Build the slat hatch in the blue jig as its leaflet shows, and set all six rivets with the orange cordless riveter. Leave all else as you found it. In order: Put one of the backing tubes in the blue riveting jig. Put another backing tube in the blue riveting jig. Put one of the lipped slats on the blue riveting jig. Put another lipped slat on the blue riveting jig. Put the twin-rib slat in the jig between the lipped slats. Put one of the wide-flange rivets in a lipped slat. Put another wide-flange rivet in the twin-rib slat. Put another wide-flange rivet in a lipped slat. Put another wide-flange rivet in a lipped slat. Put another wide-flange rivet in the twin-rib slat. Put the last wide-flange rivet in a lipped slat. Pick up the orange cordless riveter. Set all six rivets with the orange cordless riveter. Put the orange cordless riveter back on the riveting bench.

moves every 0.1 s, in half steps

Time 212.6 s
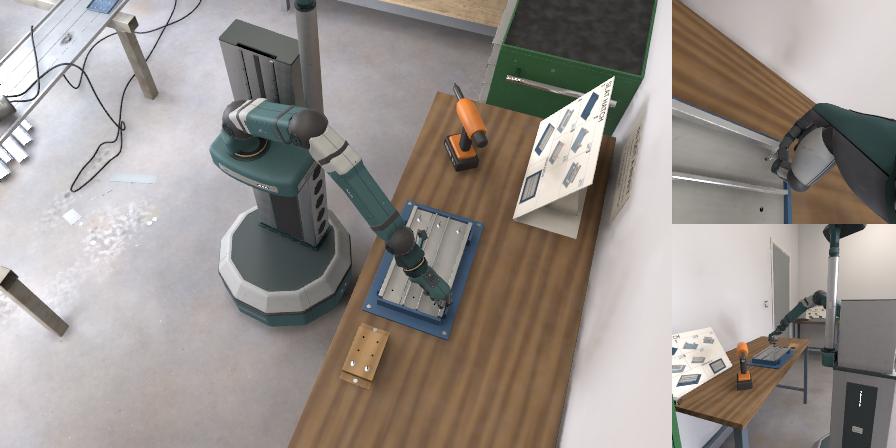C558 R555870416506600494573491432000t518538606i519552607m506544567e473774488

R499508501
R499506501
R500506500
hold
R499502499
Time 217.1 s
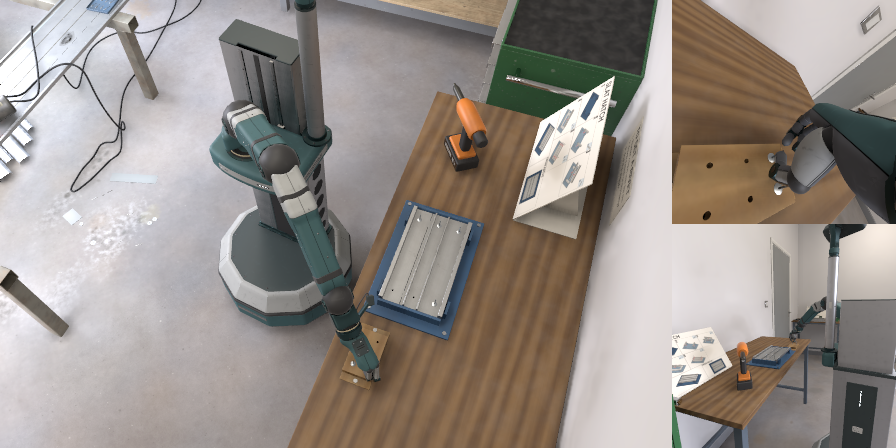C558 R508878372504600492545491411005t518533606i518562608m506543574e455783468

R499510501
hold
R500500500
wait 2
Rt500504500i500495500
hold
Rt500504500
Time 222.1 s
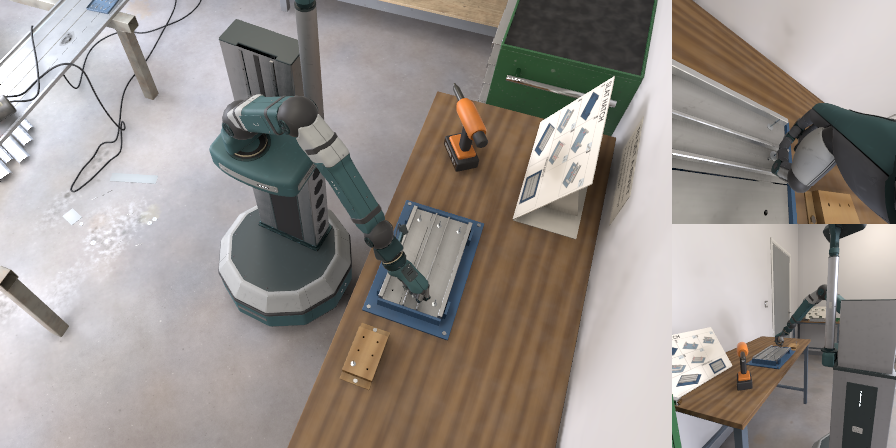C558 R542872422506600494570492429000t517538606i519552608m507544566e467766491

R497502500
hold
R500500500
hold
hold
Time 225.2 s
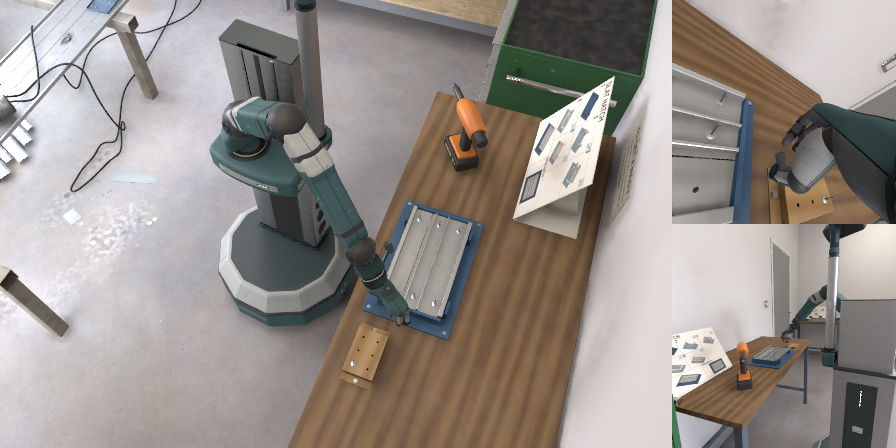C558 R525869403505600493559491420005t517532607i518561608m507543574e460766484

R427500423500516500500
R427500423500516500500
R426500424500516500500
R424498426497516500500
R432510436497514500500
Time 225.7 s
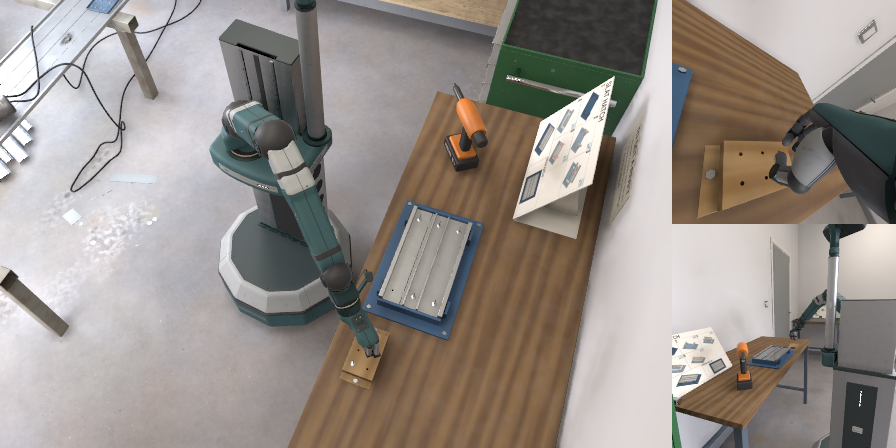C558 R506869383504600493546491412005t517533607i518561608m507543574e453770476

R448526453500510500500
R467536471500506500500
R484536488
R494530497
R499518499
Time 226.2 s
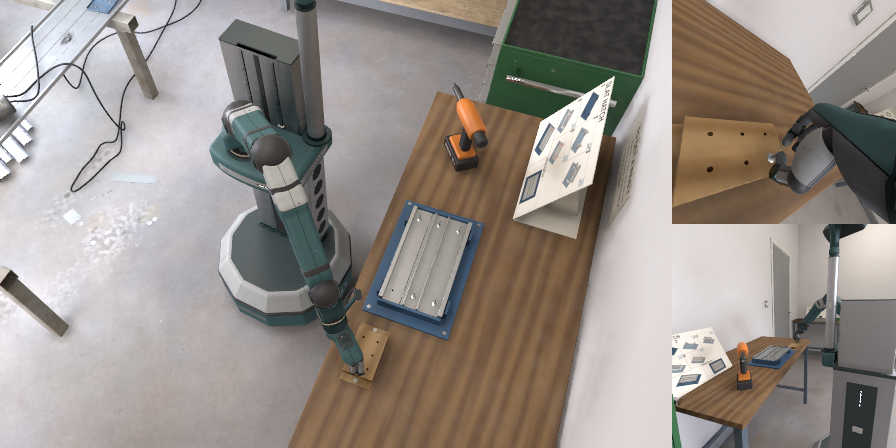C558 R498876376504600492541491409005t517533607i518561608m507543574e451777470

R500510500
hold
R499500501
hold
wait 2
R499500499500500500500t501505500i501495500
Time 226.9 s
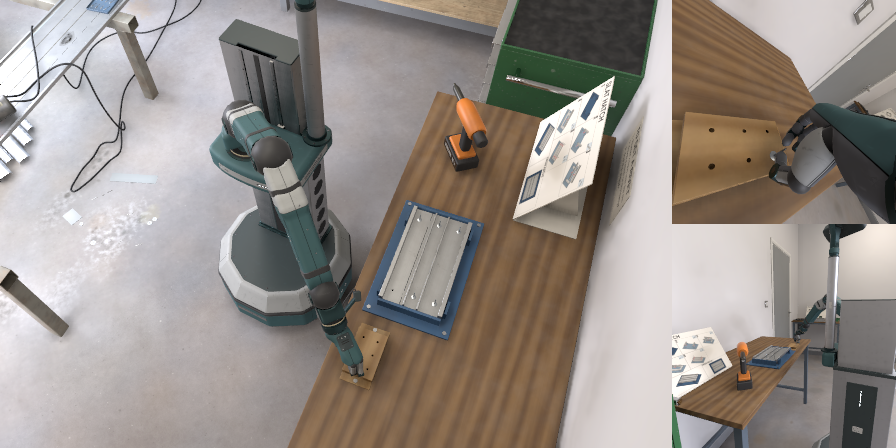C558 R498878376504600492541491409005t517533607i518561608m507543574e451777470

hold
Rt500504500
Ri500495500
Ri500495500
Rt500496500i500495500
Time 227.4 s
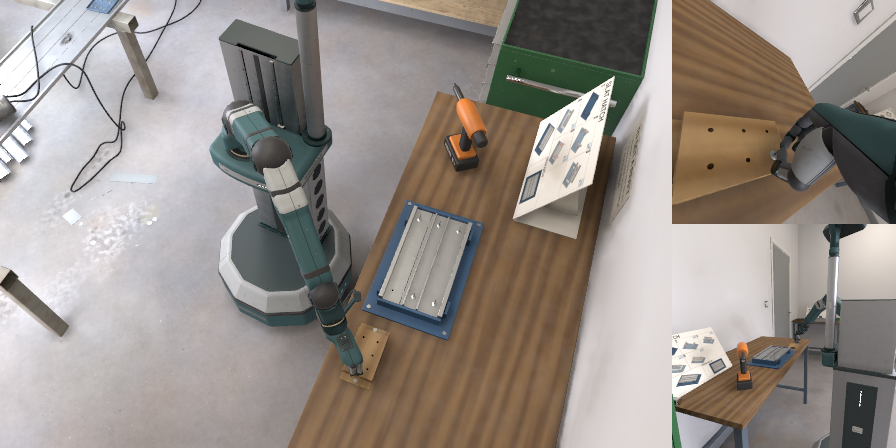C558 R498878375504600492541491409000t517537607i519554608m507543574e451778470

Rt500499499i500499499
Rt501503498i501497498m500500497
hold
Rt500504500i500498500m499500501
Rt499500500i499500500m499500502
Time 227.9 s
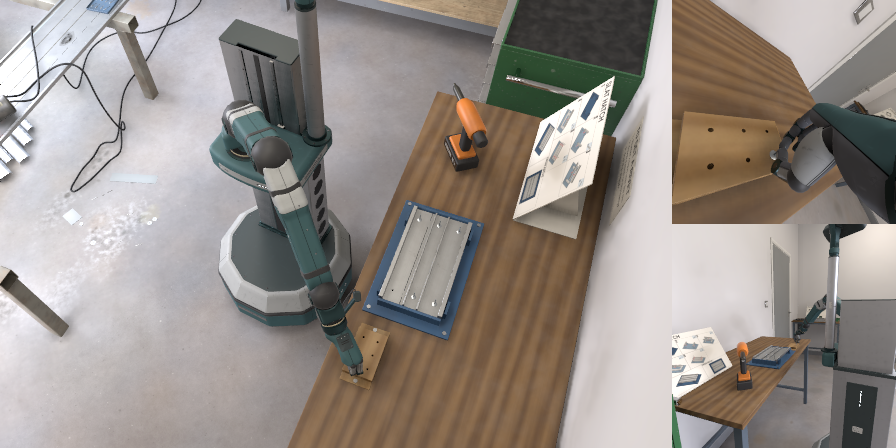C558 R498878375504600492541491409000t518538606i519552608m506543573e451778470

Rt500501499i500499499m500500499
Rm500500497
Rt501503499i501497499
Rm500500497
R500496500m500500497
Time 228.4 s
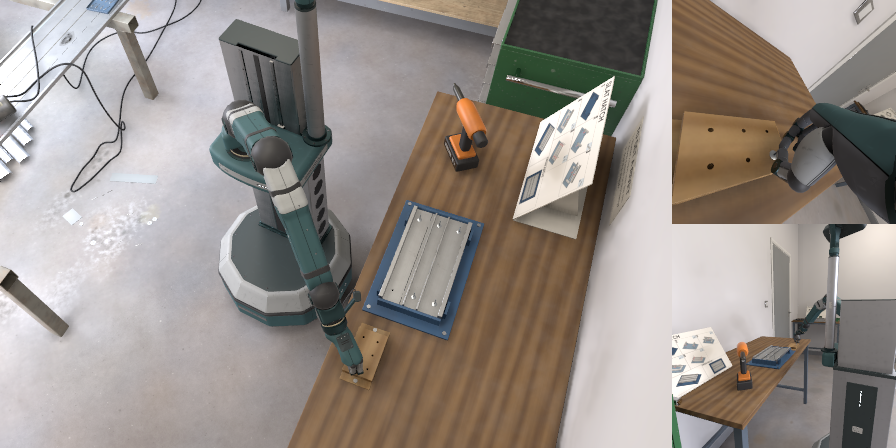C558 R498878375504600492541491409000t518538606i520551607m506543570e451778470

R500482500m500500497
R500466500
R499448501m500501498
R504440507
R524452536500494500500
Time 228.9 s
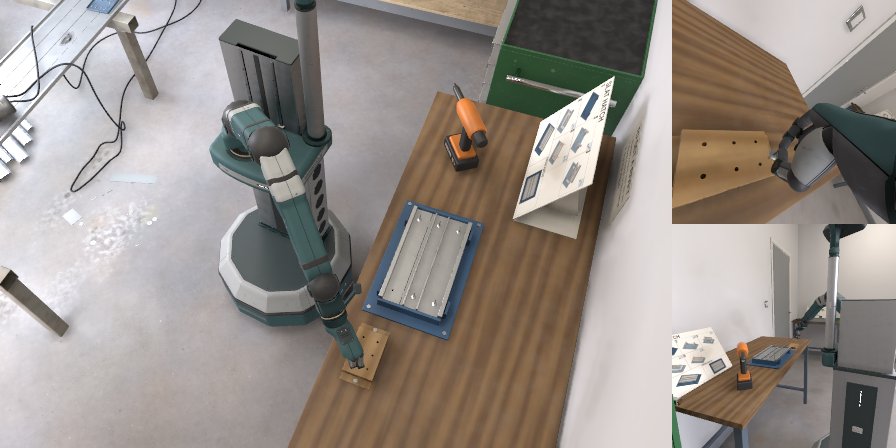C558 R499867377504600492542491410000t518538606i520551608m506544566e450772473

R543470565500488500500
R551486583501486501500
R552496590501486501500
R554500595500484500500
R552500596500484500500
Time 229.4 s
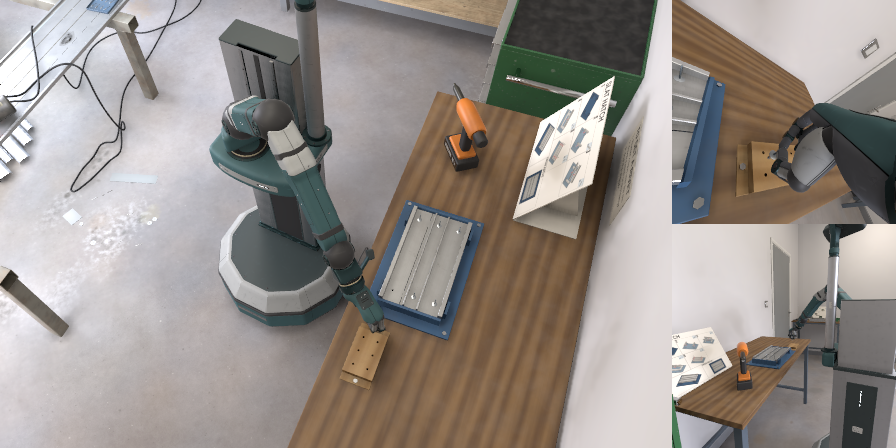C558 R511864398505600492553491416000t518538606i520551608m506544566e453761484

R554500595500484500500
R554500595503484500500
R551500592503484500500
R545500586500484500500
R532508563500488500500
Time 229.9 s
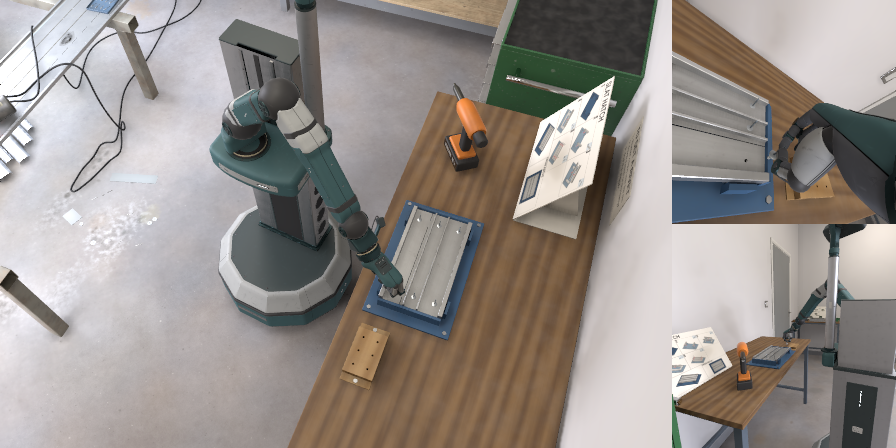C558 R524864422506600493565491425000t518538606i520551608m506544566e457755495

R520516538501494501500
R510516518
R504512507
R503506503500500500500
R501502501
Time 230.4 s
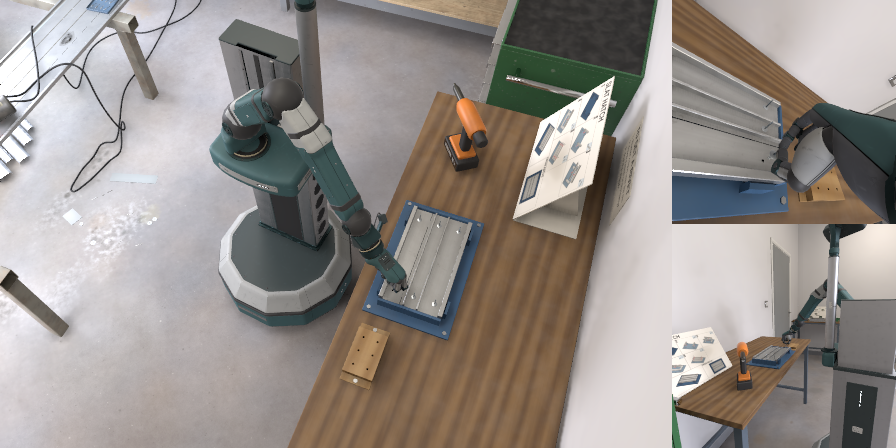C558 R527868428506600494567492427000t518538606i520551608m506544566e459756496

hold
hold
hold
R501508499
R501516499
R501516499
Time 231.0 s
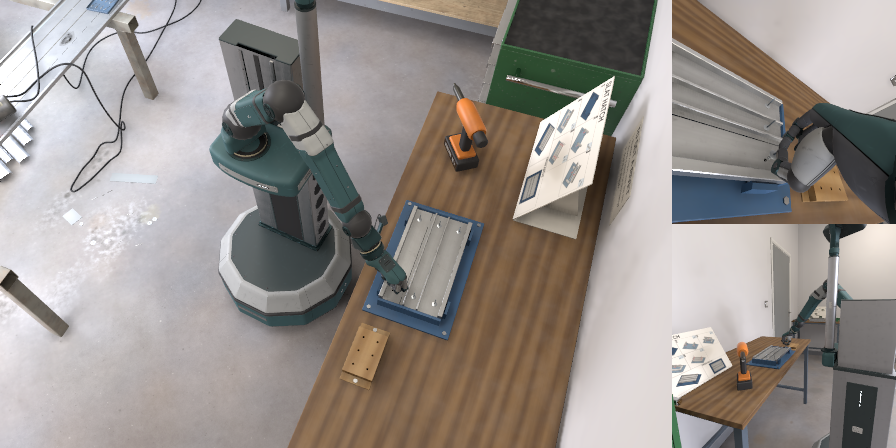C558 R527870427506600494567492427000t518538606i520551608m506544566e460757495

R500512500
R499510501
R497508500
R499506499
R500504500
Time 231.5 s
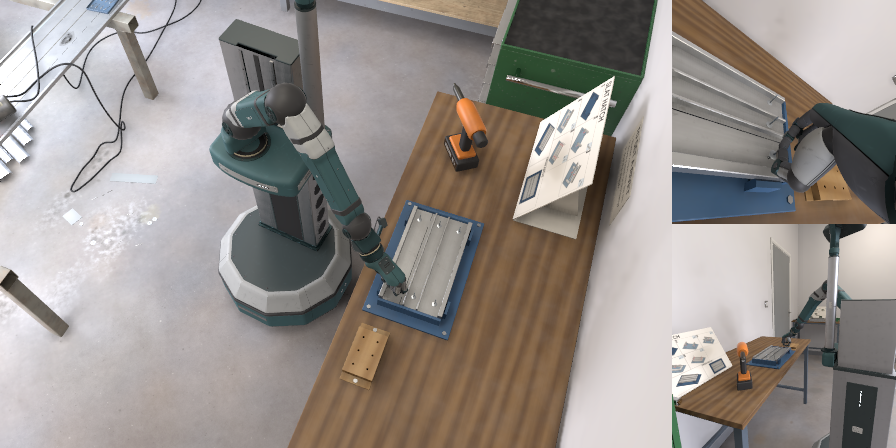C558 R527872427506600494567492427000t518538606i520551608m506544566e460758494

hold
hold
hold
R500504500
R499508499
R499508499
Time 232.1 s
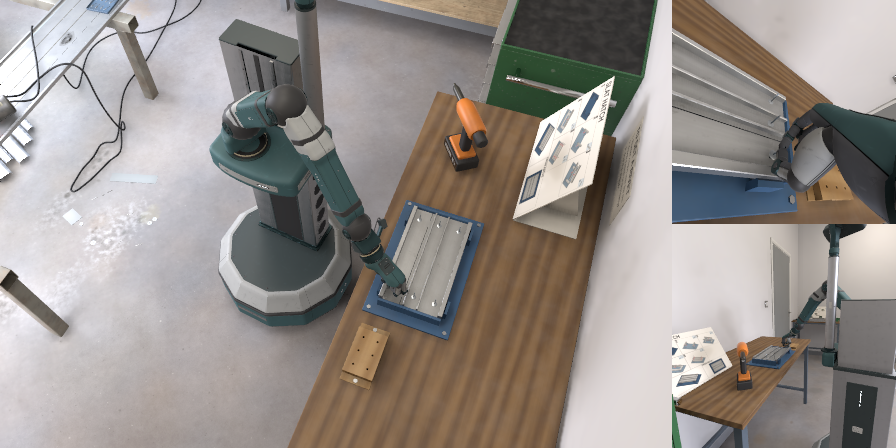C558 R527873427506600494567492427000t518538606i520551608m506544566e461759493

R499508501
R499508501
R500506500
hold
hold
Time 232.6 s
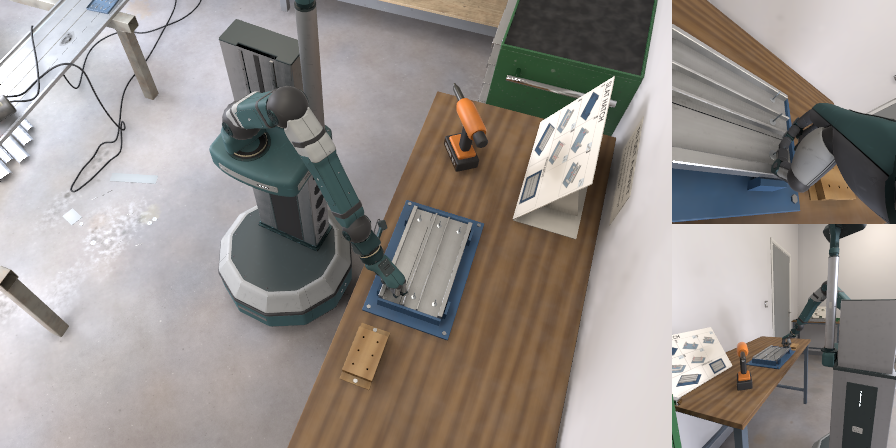C558 R527875427506600494567492427000t518538606i520551608m506544566e461760493

hold
Rt501501500i500498499
Rt500499500i500499500
Rt500498500i500502500
Rt500496501i500505500
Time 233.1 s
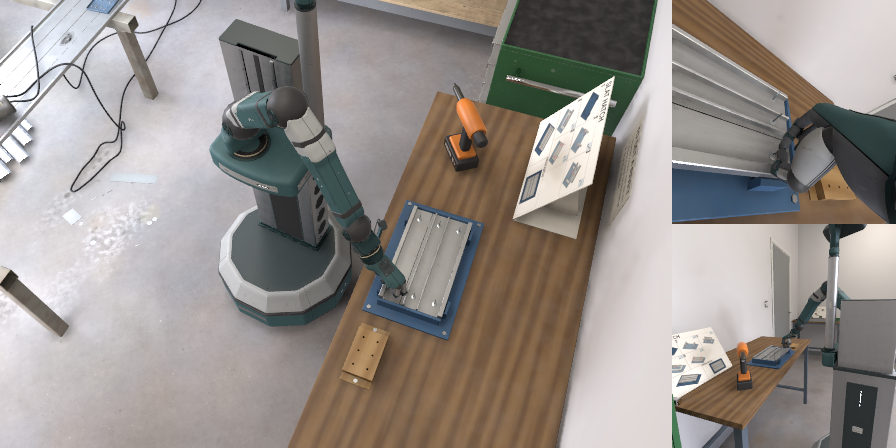C558 R527875427506600494567492427000t518536606i520552608m506544566e461760493

Rt500493501i499510500m500500502
Rt500495500m500499505
Rt500499499m500500506
Ri499501500m500500505
R500488500m500500503
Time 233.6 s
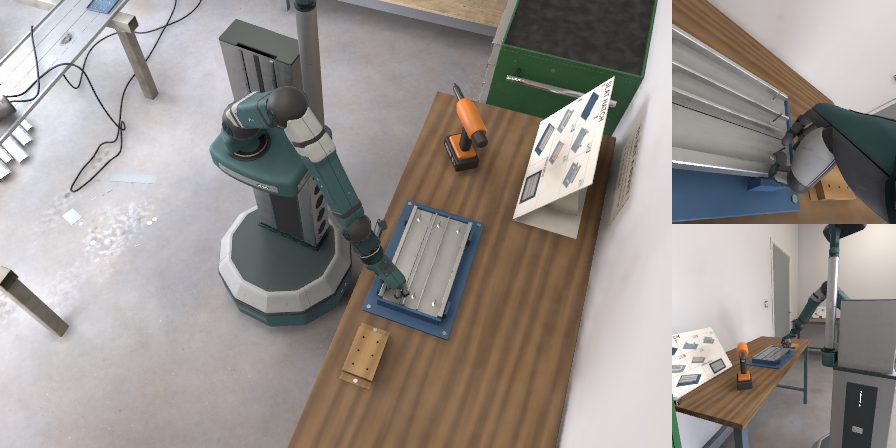C558 R527875427506600494567492427005t518533606i518561608m506544572e461760493

R500466500m500500502
R499454501
R500456500m500500501
R500468500
R500478500
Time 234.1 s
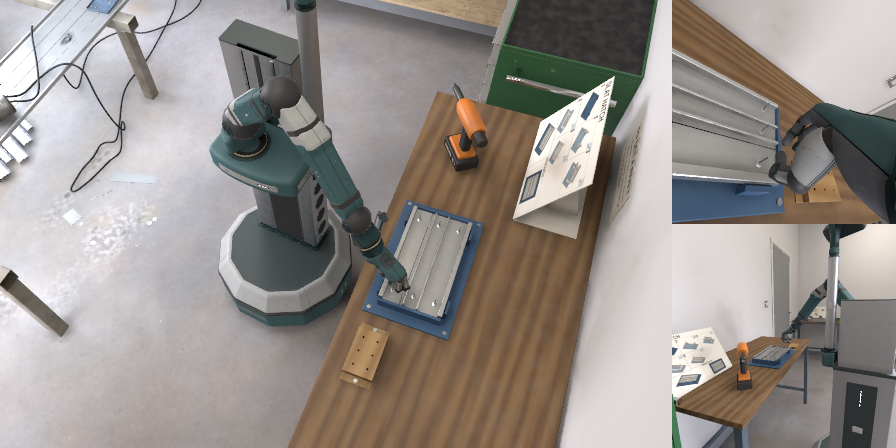C558 R527865427506600494567492427004t518533606i518561608m506544574e458755496

R499488501
hold
hold
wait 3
Rt500497505i499505506m500500504
Rt500486514i499518515m499502519
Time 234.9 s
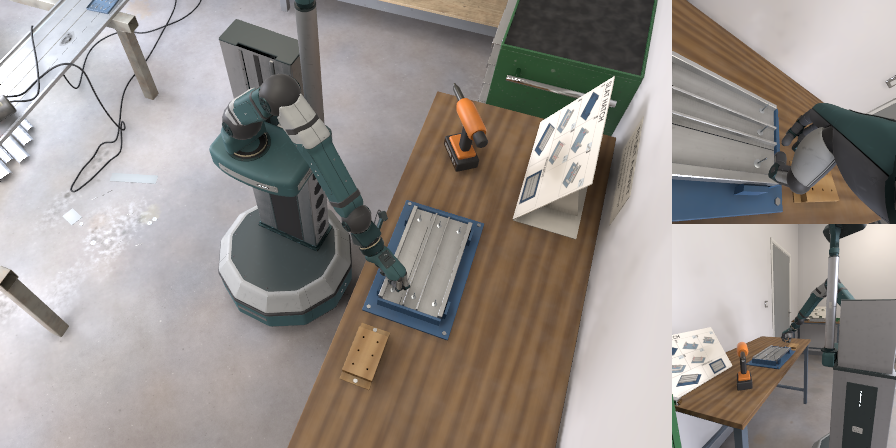C558 R527864427506600494567492427007t518531608i518564611m506543576e457754497

Rt499469518i501534517m498522542
Rt499461513i503535511m498555546
Rt500470505i504527502m499554532
Rt498483499m500541511
Rt498493498m500520500
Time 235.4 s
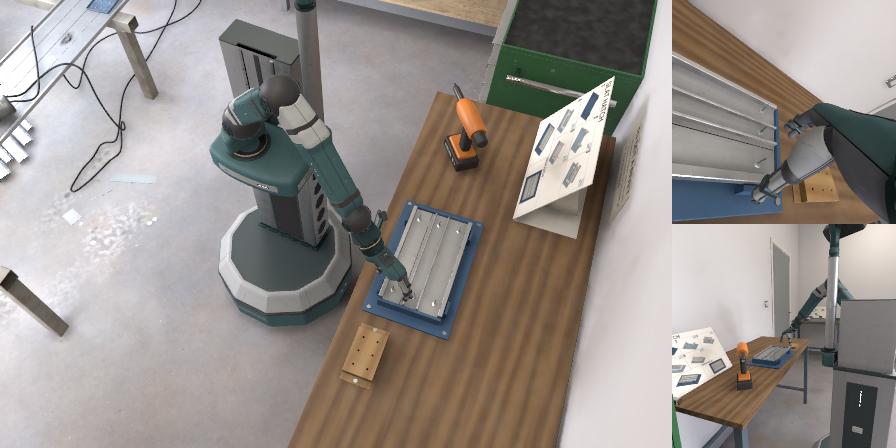C558 R527864427506600494567492427096t517490624i521605625m504600626e457754497

hold
R503500500500502497500
R524500506500506489500
R548498513502510477500
R573496522503516465500
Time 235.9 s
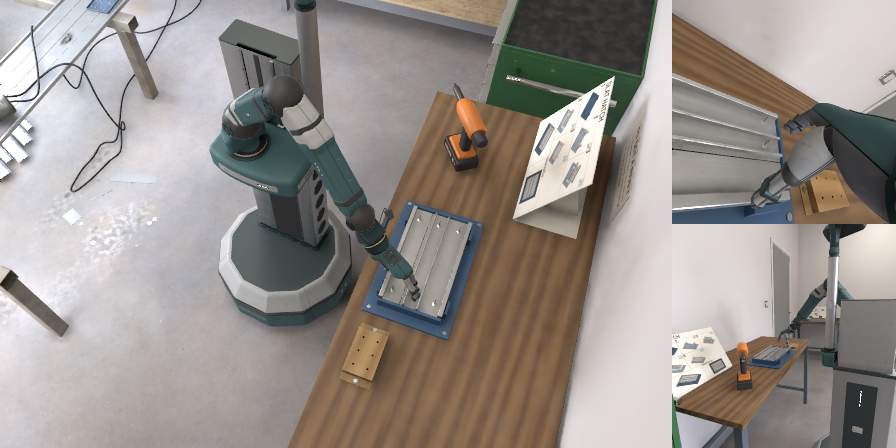C558 R532864429514599494563486424096t515488623i521604625m504606625e459755497

R587494530506518456500
R590492538510518452500
R589488545511516450500
R585486553514512447500
R581482557517510447500
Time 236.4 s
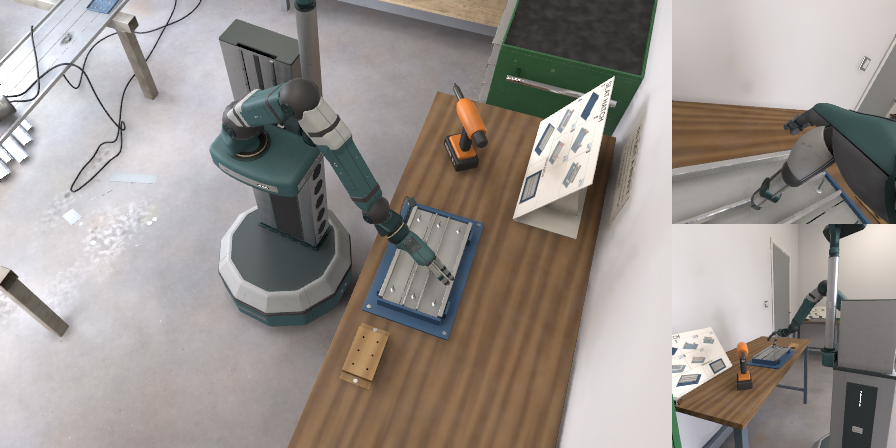C558 R560860441559581499538471412096t515488623i521604625m504606625e468760500

R577480561520508447500
R568478564522504447500
R561474569524502448500
R554474571525500450500
R547474572528498450500
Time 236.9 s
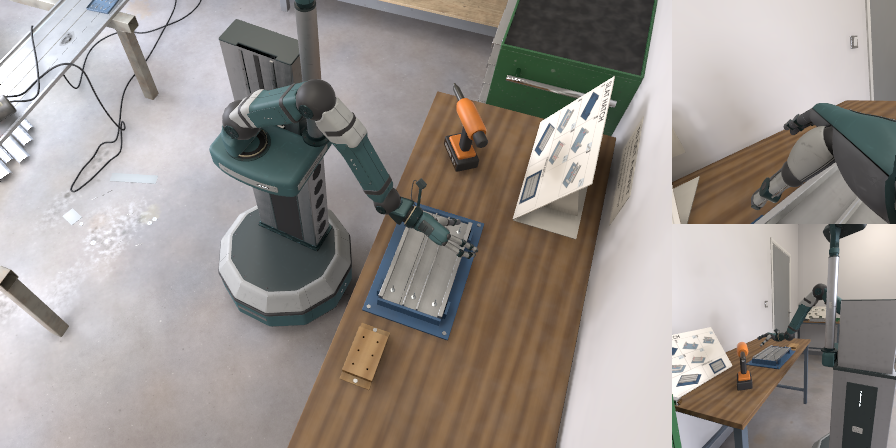C558 R578851459589543511523477405096t515488623i521604625m504606625e478766504

R540474574530494451500
R535472574530492454500
R526474571528490458500
R516482556523492467500
R510488539516494477500
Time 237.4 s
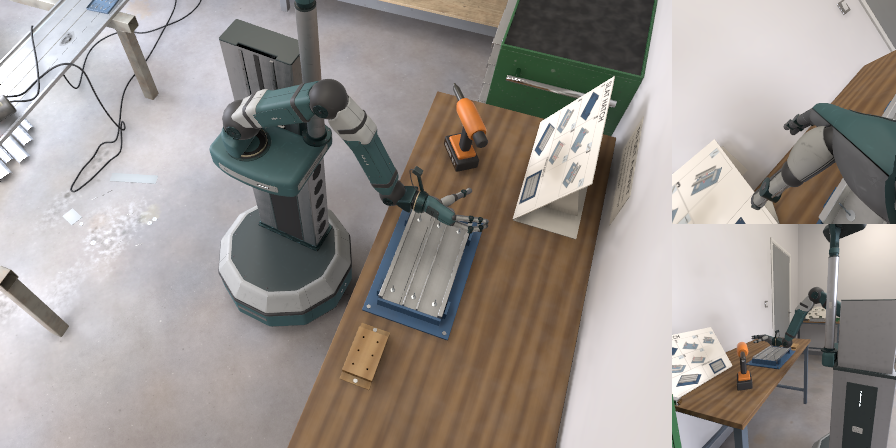C558 R585844477597504524524493403096t515488623i521604625m504606625e485771509

R506492525511496486500
R503496514505498491500
R502498507
hold
R500498503500500500500
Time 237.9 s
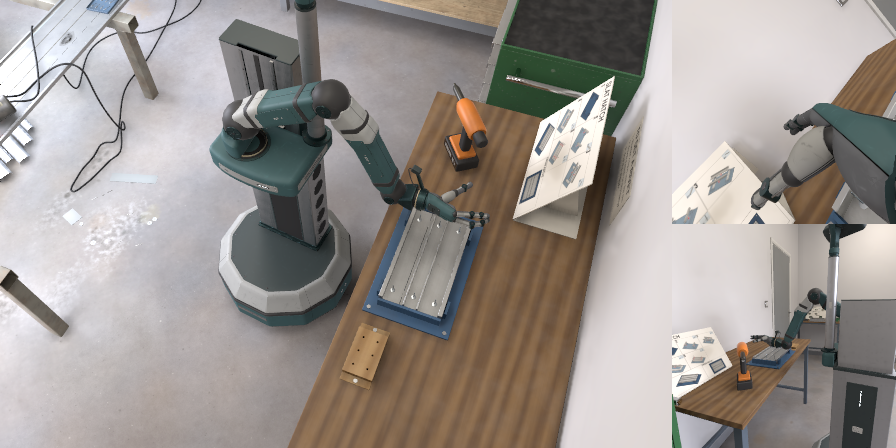C558 R586842479597497526525496403096t515488623i521604625m504606625e486772511

hold
R500500500
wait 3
R500500500
hold
hold
B501500501
R499500499 B505500505
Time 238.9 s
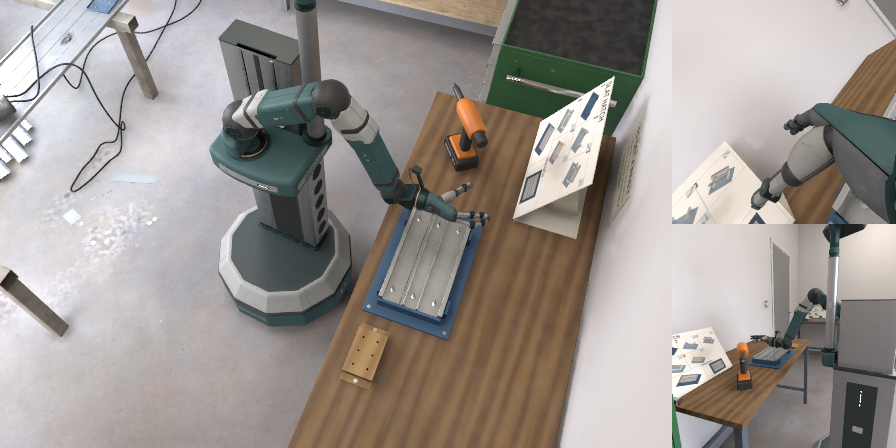C558 R586843479597498526526496403096t515488623i521604625m504606625e486772511

R499500499 B512500513
B521500523
R500500500 B530501532
B537501541
R500500503 B544502548
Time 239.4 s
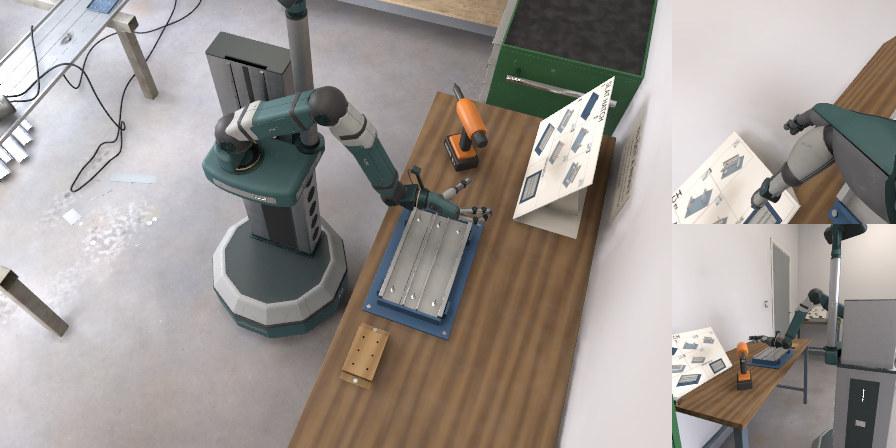C558 R587843484593498537537496407096t515488623i521604625m504606625e485772505

B551503556
B557503561
B561504565
R500500500500500500500 B565504571
B568505572
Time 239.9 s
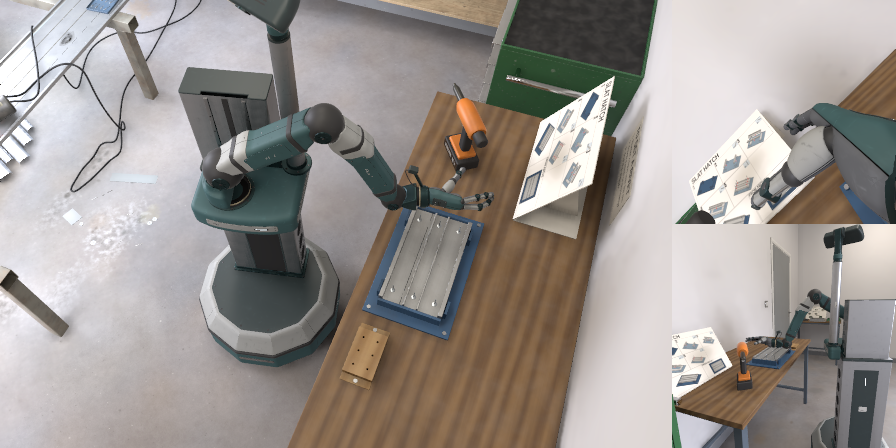C558 R587843496581498559559495419096t515488623i521604625m504606625e483772491

B570505574
B570505574
B568505573
B567505572
B564504568
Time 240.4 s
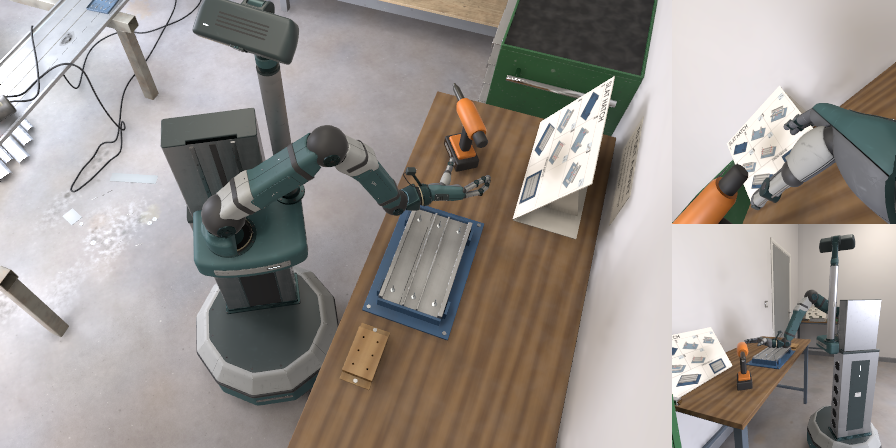C558 R583843507561498579579495439096t515488623i521604625m504606625e485772473

B560504563
B554503558
B548503552
B541502545
R500500500 B534502535
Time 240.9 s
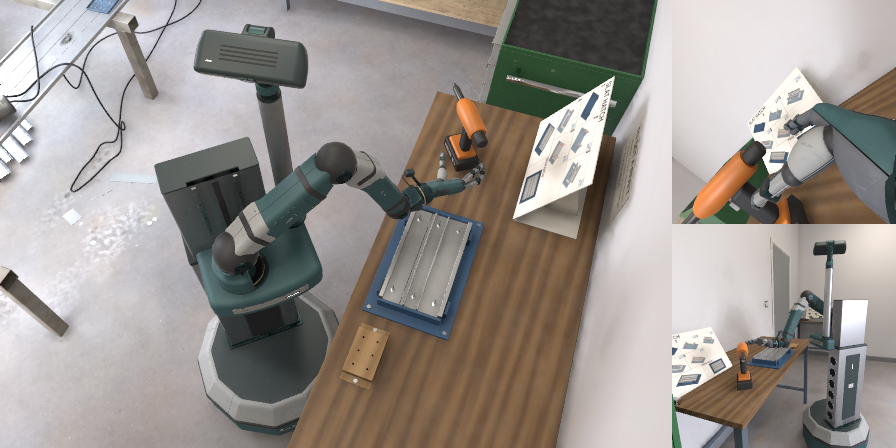C558 R579843514544498590590496456096t515488623i521604625m504606625e490772461

B526502527
B517501518
R500498500 B508501508
hold
hold
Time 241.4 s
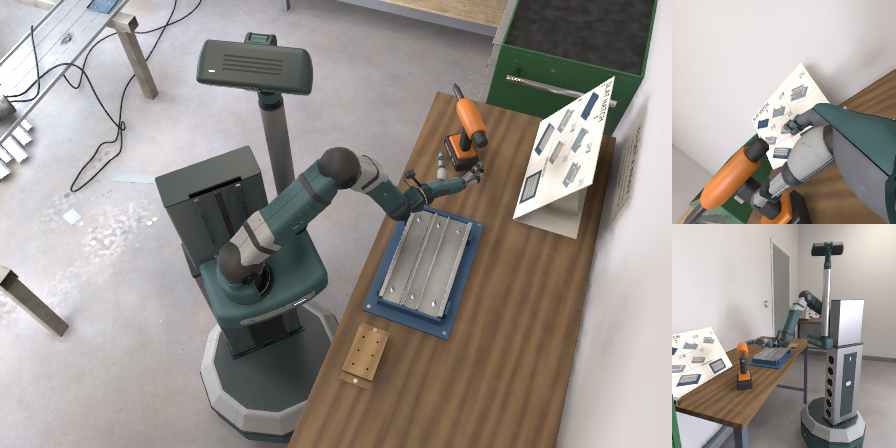C558 R578843515540498592592496460096t515488623i521604625m504606625e492772457

hold
hold
hold
hold
hold
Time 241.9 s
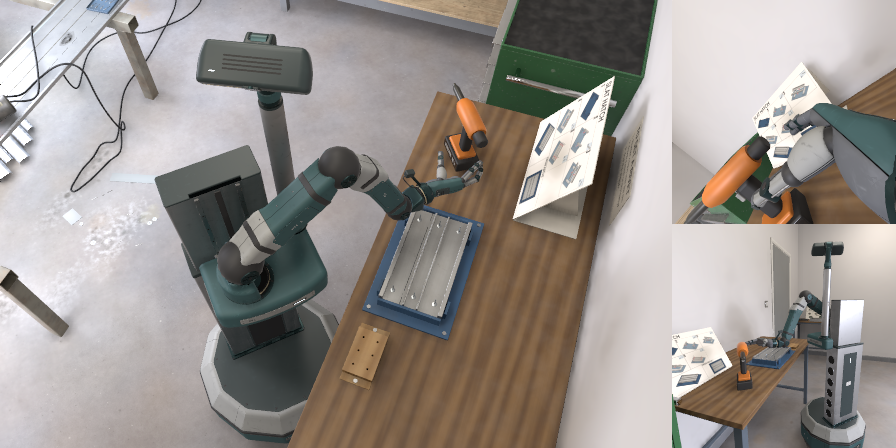C558 R578843516540498592592496460096t515488623i521604625m504606625e492772457

hold
hold
R501500501
hold
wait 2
R519504509
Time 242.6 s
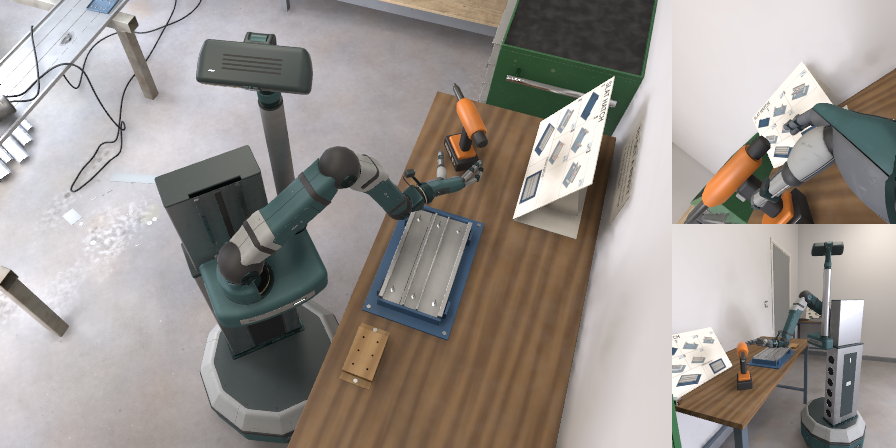C558 R578843516539498592592496460096t515488623i521604625m504606625e492773457

R540512521
R557520529
R566522535
R568522536
R563524538
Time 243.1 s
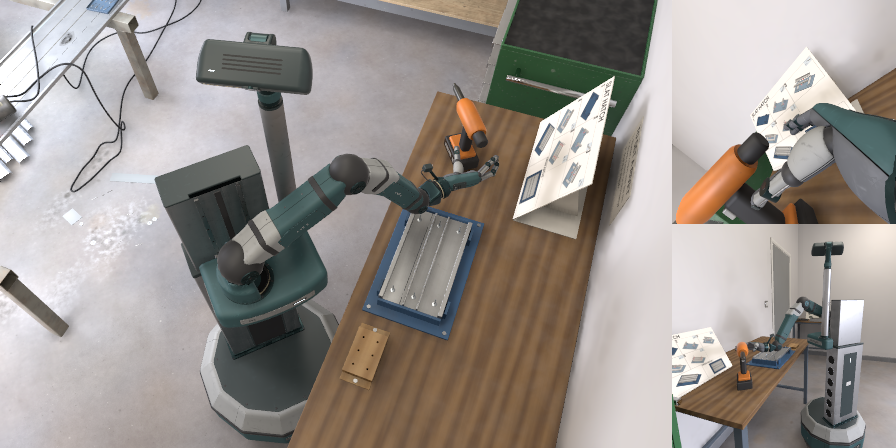C558 R593847525539497592592495461096t515488623i521604625m504606625e498785461

R540522551500496500500
R515518566500492500500
R496514571500492500500
R489510570499490501500
R488506565499492501500
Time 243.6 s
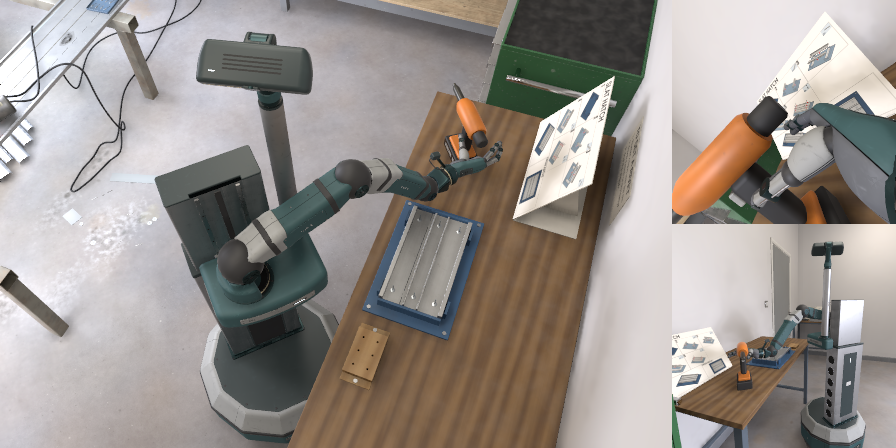C558 R597852543533497594594496467096t515488623i521604625m504606625e499798467

R488502563500492500500
R492500555500492500500
R496498551500494500500
R499500545500494500500
R498500540
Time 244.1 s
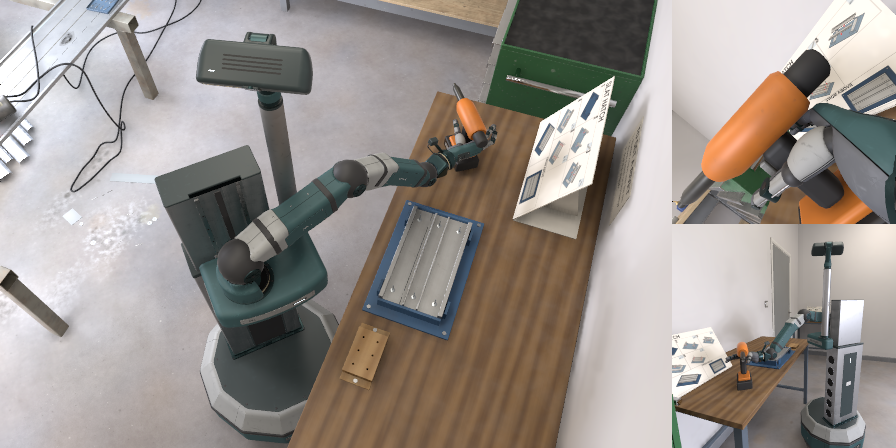C558 R595852558527497596596496473096t515488623i521604625m504606625e497805473

R501500534500496500500
R501500528
R501498520500498500500
R499498513
hold
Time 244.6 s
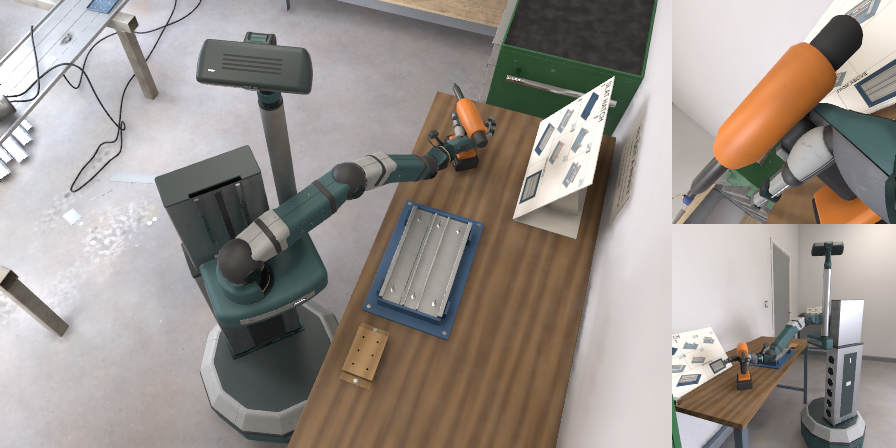C558 R595852565525498597597496475096t515488623i521604625m504606625e496811475

hold
hold
Rt502511501i501501499m500487500
Ri501489503m500481501
Rt502510501m499483502
Rm499482498
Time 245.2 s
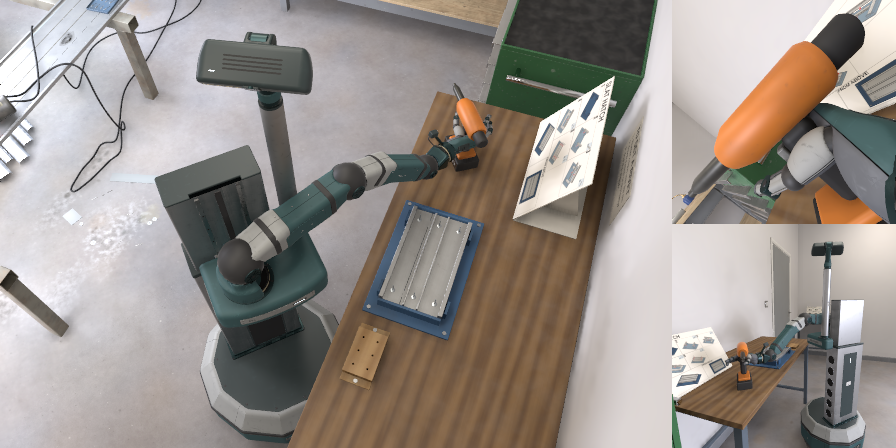C558 R595852565525498597597496475077t517498624i522593628m504589627e496811475

Rm500482497
Rm501482496
Rm501483495
Rm501484494
Rm501484493
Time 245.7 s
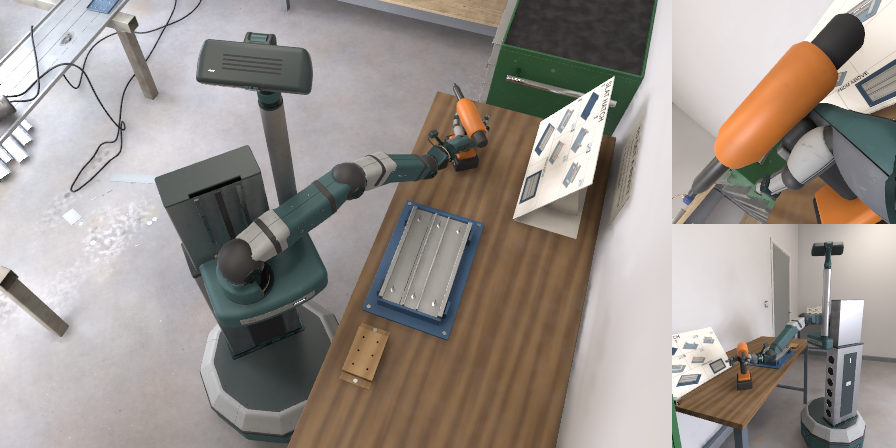C558 R595852565525498597597496475062t518499624i522592628m505561619e496811475

Rm501485491
Rm500486491
Rm500487490
Rm500488489
Rm500489488
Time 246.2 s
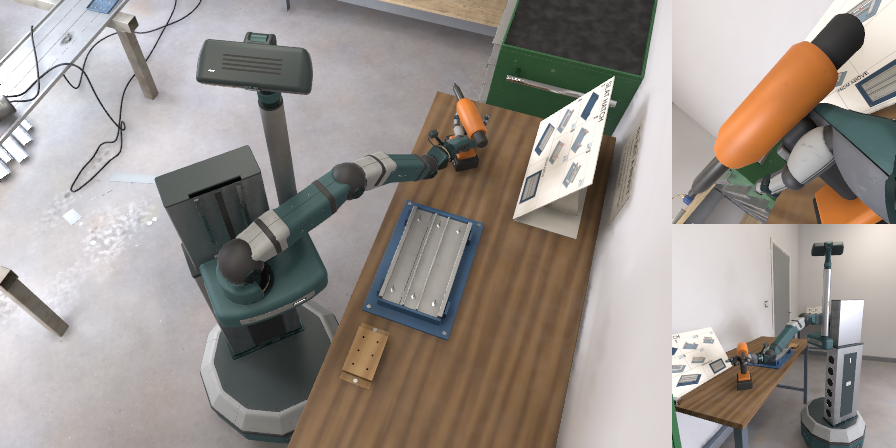C558 R595852565525498597597496475051t518500625i522592628m505540604e496811475

Rm500490488
Rm500491487
Rm500493487
Rm500494487
Rm501495486
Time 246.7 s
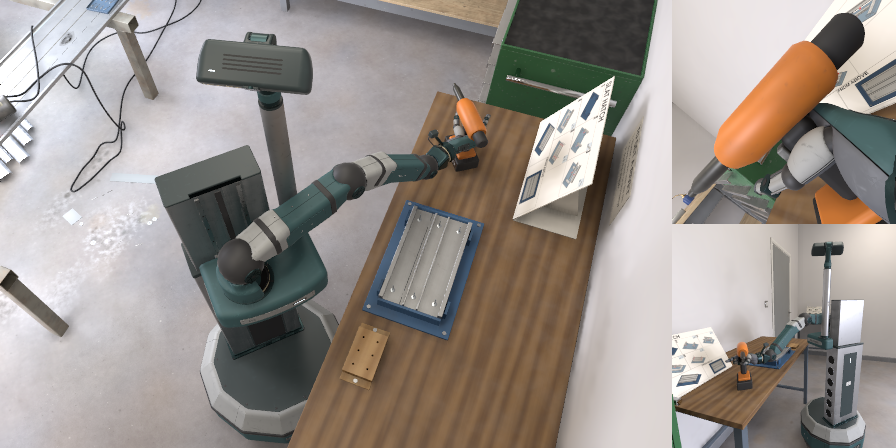C558 R595852565525498597597496475045t517499624i522592628m505528585e496811475

Rm502496487
Rm502497487
Rm502499489
Rt500501500
R499490499t500502500m501500492
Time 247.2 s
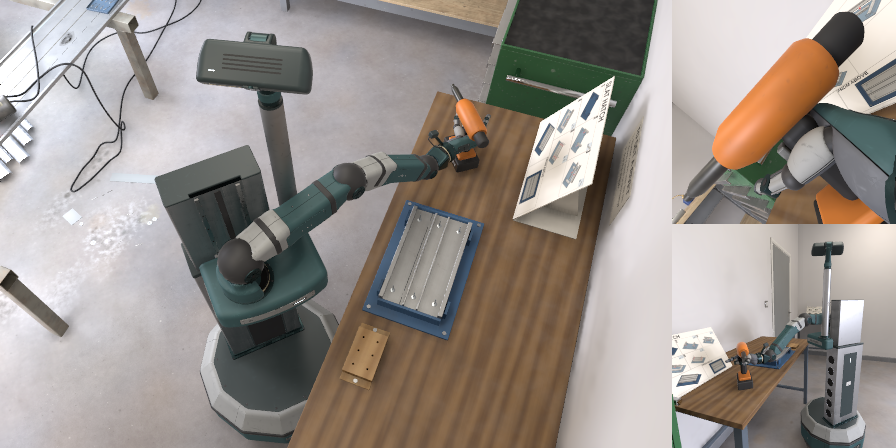C558 R595852565525497597597496475044t518500624i522591628m507525578e496811475

R499480501
R499462501
R497444503
R495430506
R493428504493500502500
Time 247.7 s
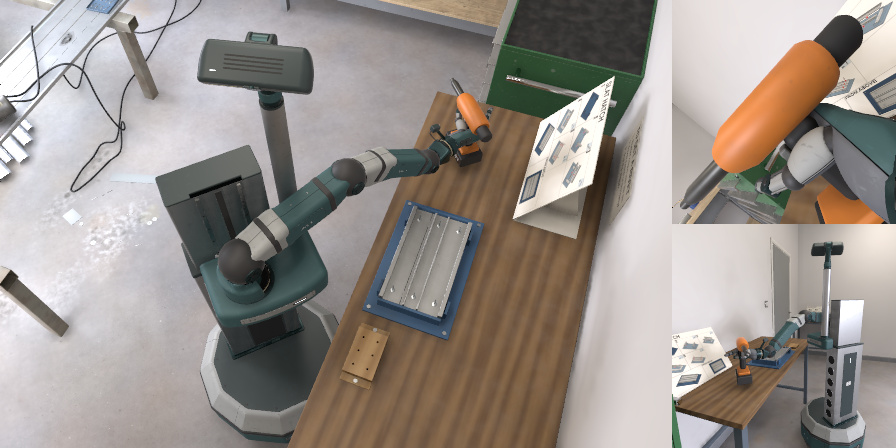C558 R595843565525495597597495475042t517501624i522591628m506525577e496806474

R496438502
R496452499
R496472499
R497476500
R496482499492500503500
